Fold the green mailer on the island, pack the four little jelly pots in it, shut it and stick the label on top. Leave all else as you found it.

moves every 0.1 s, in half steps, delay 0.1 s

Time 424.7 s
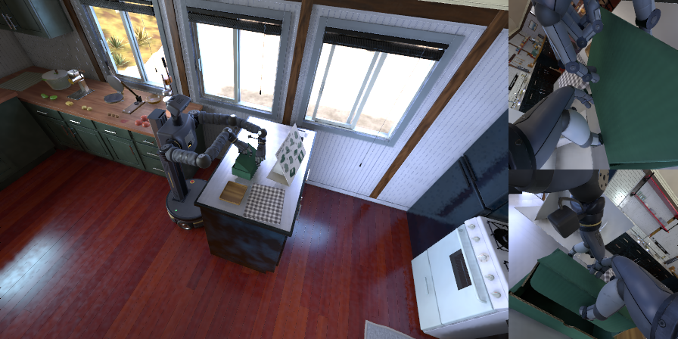C547 R500801565517598493591481464066t514503624i524585625m506584625r490540566l479539560e434761504 L528816563517598495527500596059t513489625i523414626m506416625r490460563l479461557e472777639

Rt504510501 Lt502502500i500498500m500497500
Rt504512501 Lt502504500m500497500r500499497l500499498
Lt502504500i501498500m500497500r500499499
Rt504512500 Lt503504500i501498500l500500501
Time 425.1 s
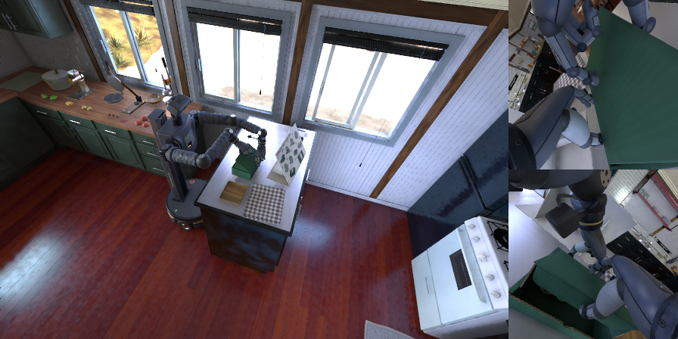C547 R501801565516598494592483464064t515506624i524585625m506584625r490540566l479539560e434761504 L528816562517598495527500596062t513490624i523413626m506413625r490459560l479460554e472777639

Rt504512500 Lr500500501
R504504499 Lt503504500m500499500r500500502l500500502
R494510502496504493500t504511500 Li501498500r500500502
R483516504495508485500 Lr500500502l500500502
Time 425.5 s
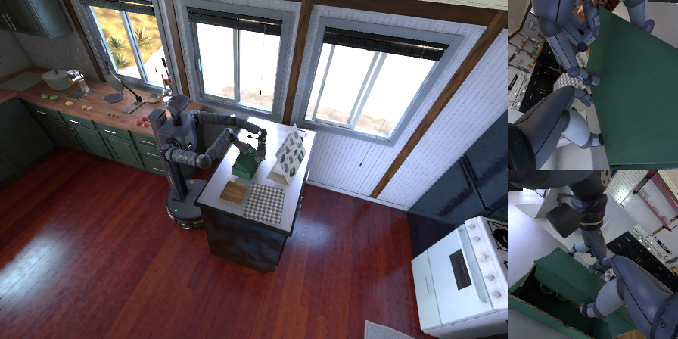C547 R500801565517598493591482464061t515509624i524585625m506584625r490540566l479539560e434762504 L528816562517598495527500596065t513492624i523412626m506411625r490459561l479460555e472777639

R484522506494506484500 Lt502504500m500499500r500500502
R491522502494502487500t502505500
R496518501t501503500 Lr500500501l500501501
R496516501t500502500 Lr500500501
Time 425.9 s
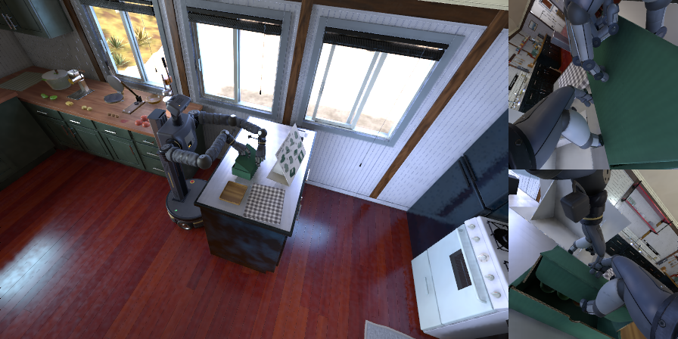C547 R497805566527596489588471462055t517514624i524585625m506585625r490540566l479539560e435763504 L528816562517598495527500596066t513492625i523412626m506410625r490459563l478460557e472777639

R494514502t500501500
R493514504500502503500t499500500m501499501
R493514504501500507500t499500500i500498500 Ll501500501
R491514505504500510500t499498500i499500500m500499501 Lt502504500i500498499r500500501
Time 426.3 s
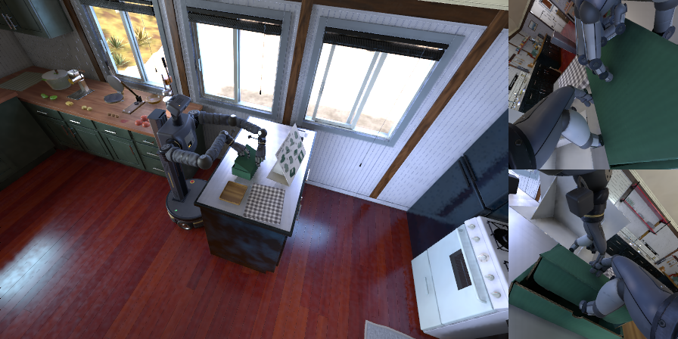C547 R496806566527596489588471462062t517511625i524587625m506588625r490540566l479539560e435764504 L528816562517598495527500596066t513492625i523412626m506410625r490459564l478461558e472777639

R493510504509500519500t499499500 Lt502505500i500497499m500499500
R493508504512500529500t498497500i499501501m500500501 L502500506499500498500t502506500i500495500m500497501r500500501l500500501
R493508504513498534500t498498500i500501501e498502494 L512488524494500487500t502507500i501495500m500496500r500500501
R493508504515498532500t499495500i500503500m500499500 L522476544489498475500t502507500m500497500
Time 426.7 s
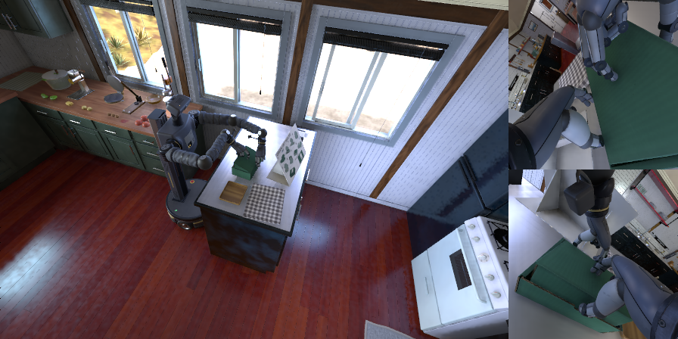C547 R494807567513599494591485460070t515506625i523590626m507592626r490540566l479539560e435764504 L528816563518598495527500596072t513495625i523408625m506408626r490459565l479461559e472777640

R494508505512500529500m500499500 L522470553487496479500
R494512505509500526500t500497500m500497500 L515470551489492491500t501501500
R497518500510500521500m500496500 L510474542492488509500
R499520498509500516500m500495500 L504476536494484524500
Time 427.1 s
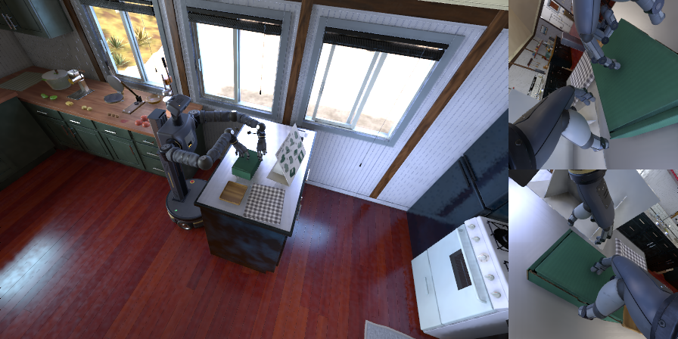C547 R492809568495600502592506460077t515502625i523592625m507595626r490540566l479539560e436765504 L533809574530595488523505597079t515501625i524406625m506406625r490459566l479461559e473777656

R500516497505500512500m500495500 L502478536496482530500
R500514500502500509500 L499476538496480530500
L497478539496480530500
Rm499496501 L499478538496482530500
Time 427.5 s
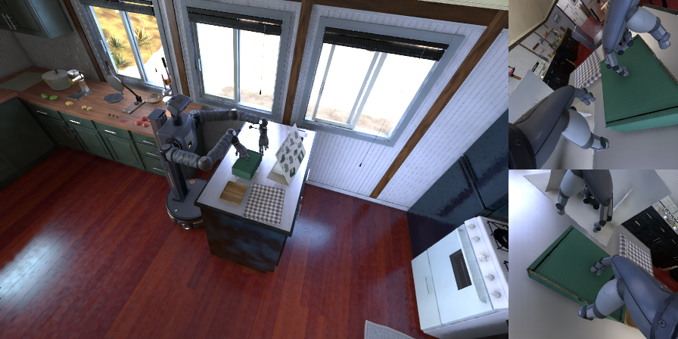C547 R493810568490599505591511460076t515502625i523592625m507593625r490540566l479539560e436767504 L532804581511599487507512599079t515500625i524406625m506406625r490459566l479461559e472776659

R497514500502498506500 L500480537496482530500e499484511
Ri501500500 L501480538496482530500
L500480540496482530500
L500478537496482530500
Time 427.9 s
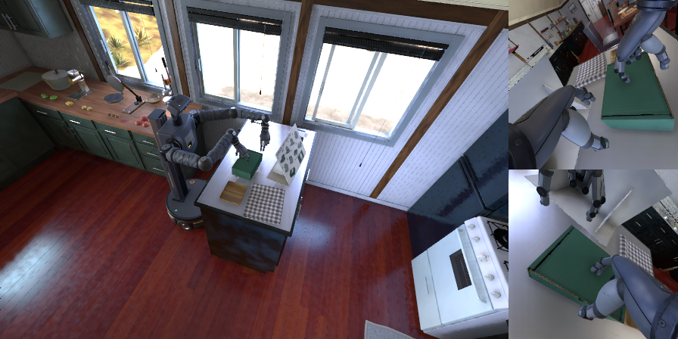C547 R492810568490599505591511461076t515502625i523592625m507593625r490540566l479539560e436767504 L531800590490598484491515598079t515500625i524406625m506406625r490459566l479461559e472773662

L500480537496482530500
L499482535495482528500
L500490521497490518500
L501498507
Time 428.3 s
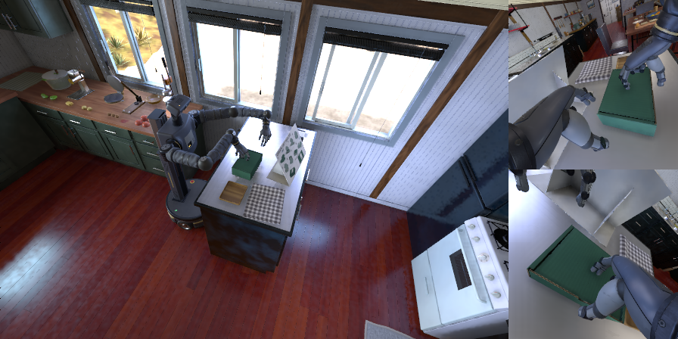C547 R492810568490599505591511461076t515502625i524592625m507593625r490540566l479539560e436767504 L529795598473594479475515596079t515500625i524406625m506406625r490459566l479461559e471773665

Rm499495502
hold
R497508500 L498496501502498499500t500497500i500505500m500504500
R497476497 L487482509500488494500t500489500i500513500m500512500
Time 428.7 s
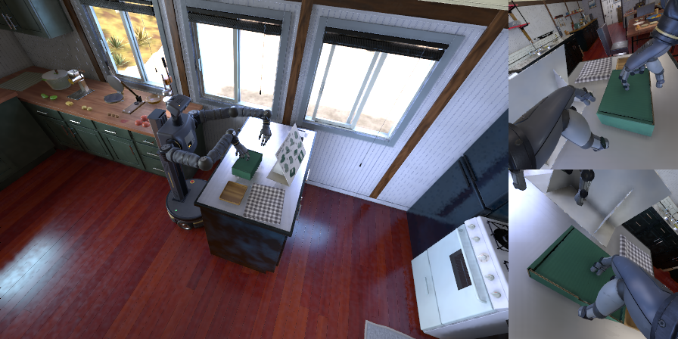C547 R493810568490599504591511461076t515502625i524592625m506593625r490540566l479539560e436767504 L529795598472594479475514596079t515500625i524406625m506406625r490459566l479461559e471773665

R498440491i500498500 L469464516498478489500m500512500
R498430489502494496500t500509500i500489500m501492499e485464489 L456452522497472484500t500490500i500512500m500512500
R495452488501484483500t500511500i500487500m501488499 L451448523498470483500t500490500i500505500m500505500
R494470481502478475500t500510500i500488500m501487499 L450448519498470483500i500505500m500505500e457472582
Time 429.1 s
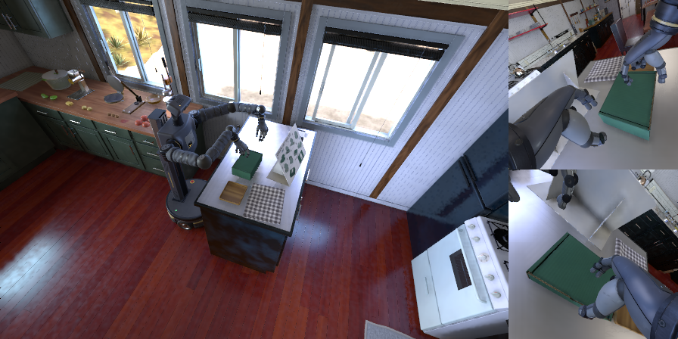C547 R492799566491600505593510464064t515506625i524585625m506584626r490540566l479539560e435762503 L523787602484595474460518590052t515488625i524421625m506420625r490459566l479461559e467771681

R498480473502478472500t500510500i500490500m500494500 L451450516497472484500t500497500i499503500e455470573
R499482472501478473500t500509500i500495500m500495500 L452450518497472484500t500501500i500501500m500501500
R499482474501476473500t500499500i499499500m500499500 L453450522497470484500t500493499i500504500m500503500
R498482476501476473500t501509498i499493499m500492498r500501499l500500499 L453450522497470484500t501479495i499510498m500510497r500500498l500500498
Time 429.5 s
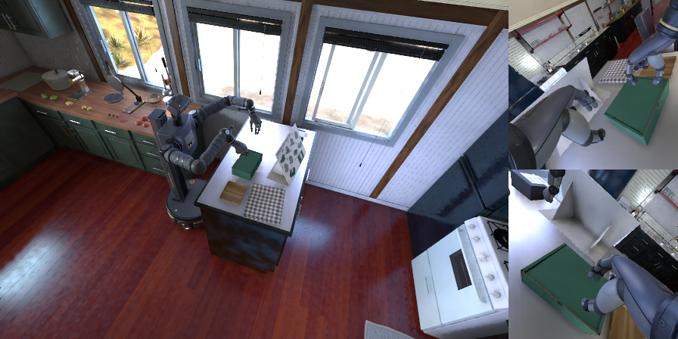C547 R493795561511599506598490481042t515518625i524574625m506574626r490540566l479539560e428763493 L514776605503596471444525579045t515484625i524424625m506423625r490459566l479461559e457765698

R498482473502478472500t500504500i500498500m500499500r500501500l500499500 L453450519498470483500t500499500i499500500m500501500r500501500l501500500
R498484473502478472500t501515497i500494499m500494498r500500499l500500499 L455450518500470484500i500496501r500500501l500500501
R498484473499476472500t500499501i500502501m500502501 L455452518498470486500t499511502i501494501l500500501
R499484472499476472500r500500501l501500500 L453452519497470484500
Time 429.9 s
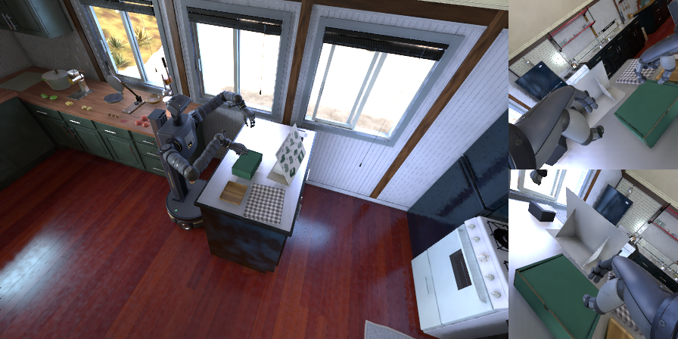C547 R493791555531595510595470498028t516527623i524570625m506569624r490540565l479539559e419767482 L504765610522594473431535564038t515479624i523426626m506426625r490460566l479461560e449760706

R498484473502478472500t499494501r500500501l500500501 L453452519497470484500
R498484473502478472500i500501500 L468464515499478490500
R499484472501476473500m500501500
R501486470501476473500e442518466
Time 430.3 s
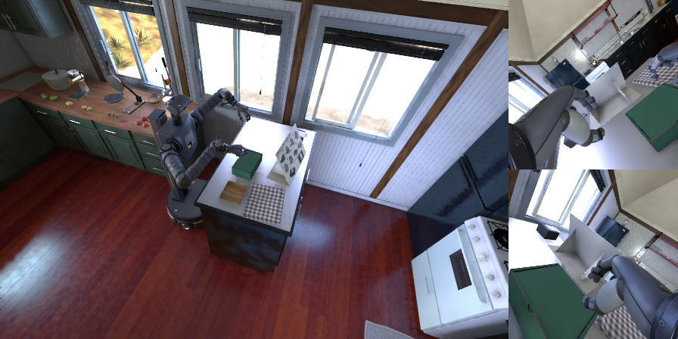C547 R493786550548586517585450514036t515521624i523573626m506572626r490540566l478539560e407774472 L496756614536590476424543550042t515482624i524425625m506425625r490459566l479461560e444756709

R502484472502478472500 L503502500500500500500e496494501
R501484473502478472500 L500500500
R498484473501476473500
R497490479500484482500
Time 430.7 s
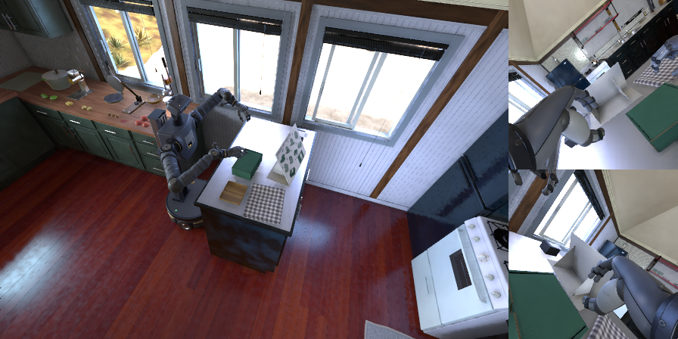C547 R494783544561575527570433527037t515521624i523573626m507573626r490540566l478539560e396778466 L497756614536590477424543550042t515482624i524425625m506425625r490459566l479461560e443755710

R499496490501494492500
hold
hold
hold
